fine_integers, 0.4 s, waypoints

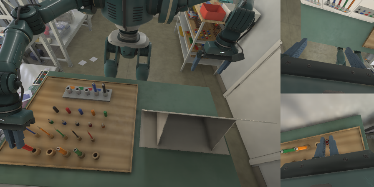R 744 -278 937, 56 0 -83, 1 -100 1, 12. L 393 396 1043, 0 0 -100, 0 -100 0, 110. Base. Camera 842 98 1420, -60 3 -80, -7 99 9
74381,-27818,93682,30032,242,9123,1199,39317,39617,104320,31416,7,2,11000,0,0,0

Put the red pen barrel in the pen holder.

72749,-27244,102732,29994,237,9110,78,39303,39616,104319,31414,10,-3,11000,-3,-6,1
